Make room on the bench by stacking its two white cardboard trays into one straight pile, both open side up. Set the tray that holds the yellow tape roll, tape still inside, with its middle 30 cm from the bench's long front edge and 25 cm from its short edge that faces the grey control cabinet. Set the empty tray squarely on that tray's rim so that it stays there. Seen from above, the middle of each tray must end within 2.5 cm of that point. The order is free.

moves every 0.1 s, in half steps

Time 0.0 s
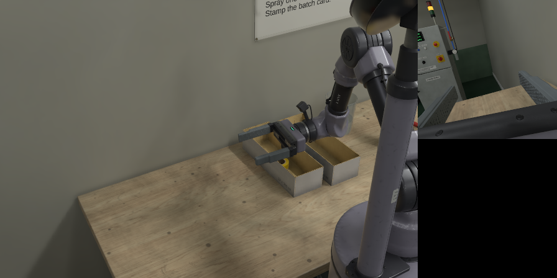C533 R518702542406507466466498594110e588624534

R500500500500500500460
R502506511498506497460
R508514526497516492460
R511520541497524488500
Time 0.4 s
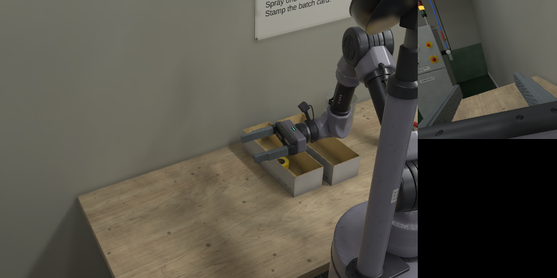C533 R519704545404510473473501596082e590623534

R514526549495530486460
R514528553494534485462
R516528555493534483500
R517528554493534483500
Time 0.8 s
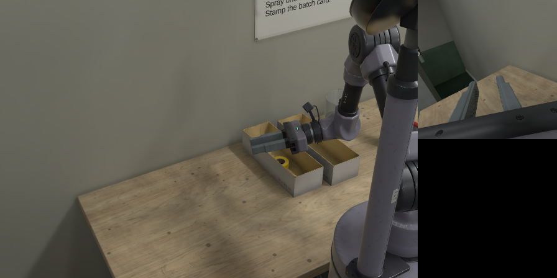C533 R522710557402520496497507600034e593622533

R520528554495534482500
R520528554495534482500
R520530554493534483500
R520530554493534483500
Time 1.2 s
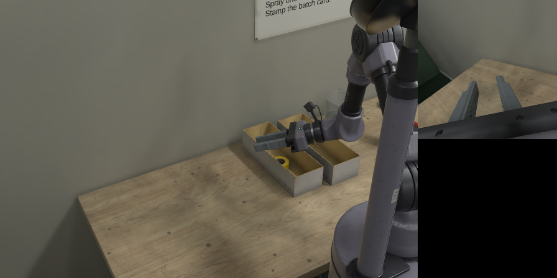C533 R526715567406530515519511598034e594619532

R520528554495534482500
R520528554495536482500
R520530551495536482500
R522530550495534482500
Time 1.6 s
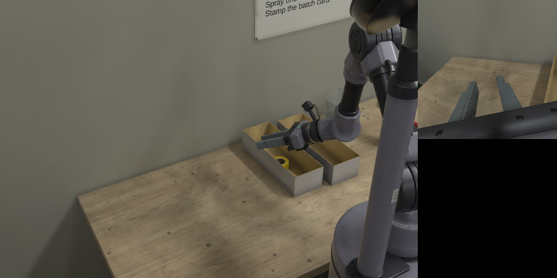C533 R531722580418543538546511588034e592618530

R523528552493534483500
R523528552493536483500
R523528552495536482500
R522528550495534482500
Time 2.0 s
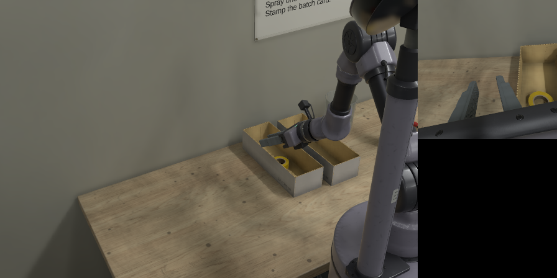C533 R536729592435554554567508573034e588617528

R525526551495534482500
R524526549493534483500
R522524543494532485500
R519520535495528486500
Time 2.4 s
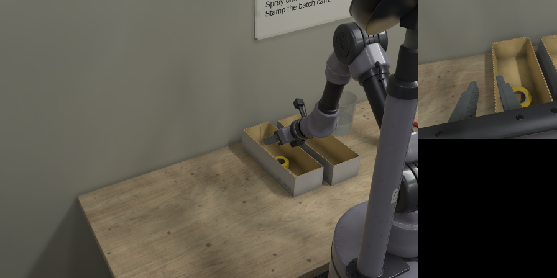C533 R540734601452562563581504558034e583618528

R515516529497522488500
R510510518499514491500
hold
R501500502
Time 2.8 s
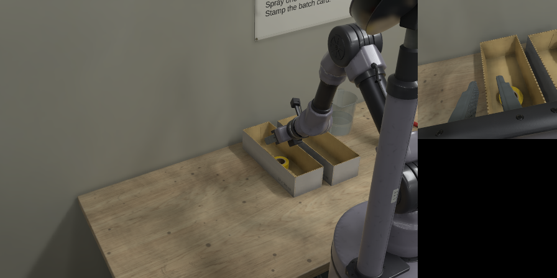C533 R543736605463565566587500549034e580619528

R501500502500502500500
hold
hold
R492516506
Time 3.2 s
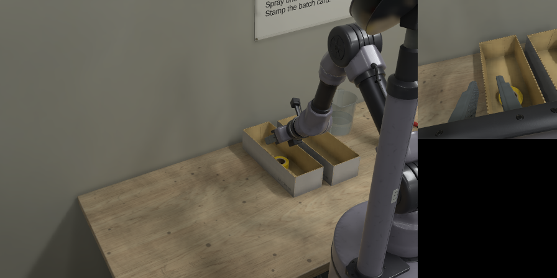C533 R543736605463565566588500548034e580619528

R480542514
R475566520500498500500
R473578521
R480572516
